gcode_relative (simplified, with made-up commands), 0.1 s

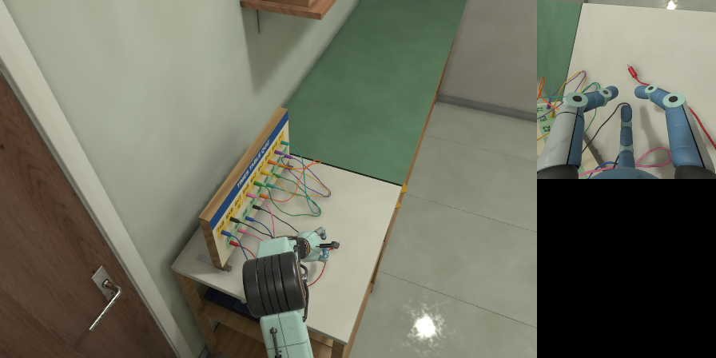R 175 -555 96, -14 -68 -72, 9 71 -69, 28, tips 0 -22 147, 19 11 147, -19 11 147. Base. Camera -64 139 1198, 34 -59 -73, -89 -45 -6

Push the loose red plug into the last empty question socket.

G91 G1 X-4.5 Y-4.4 Z-3.3 A-1.5 B-0.2 C-3.7 S28.6
